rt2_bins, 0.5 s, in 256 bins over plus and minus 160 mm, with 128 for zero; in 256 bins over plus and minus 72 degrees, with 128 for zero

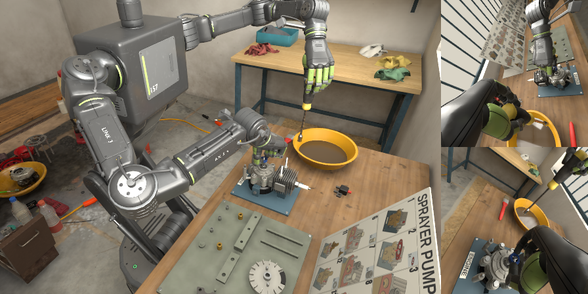R 440 3 931, -3 4 -100, 30 95 3, 7, tips 16 31 106, 18 62 108, 6 45 63, -10 43 56, -22 42 51. L 499 201 1100, 1 0 -100, -46 89 0, 22, tips 16 -29 124, 22 -64 125, 4 -66 125, -13 -61 121, -28 -62 109. Base. Camera 627 -635 1476, -37 71 -60, 89 45 -2

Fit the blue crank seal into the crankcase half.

0 128 128 118 128 128 128 255 129 127 129 128 128 128 128 128 128 128 128 128 128 128 128 128 128 128 128 128 128 236 128 128 128 128 128 128 128 128 128 128 128 128 128 128 128 128 128 128
